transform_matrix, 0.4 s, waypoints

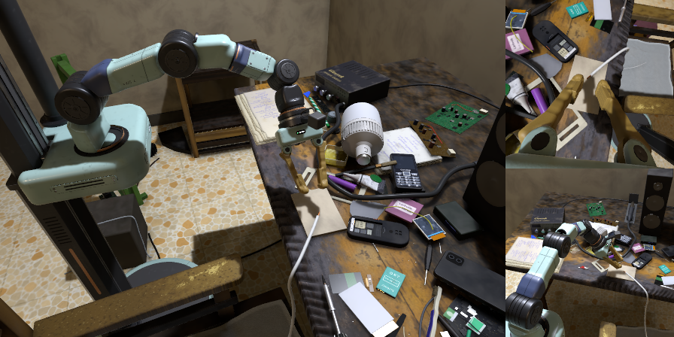R 476 -199 69, 8 -64 -76, -100 -3 -8, 22. Camera 299 -691 548, 10 76 -64, 98 -19 -8
matrix: -0.033 -0.996 0.078 0.476 -0.765 -0.025 -0.644 -0.199 0.644 -0.081 -0.761 0.069; gripper: 0.022

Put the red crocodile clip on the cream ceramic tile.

matrix: 0.058 -0.998 0.028 0.466 -0.909 -0.065 -0.412 -0.050 0.413 -0.002 -0.911 0.053
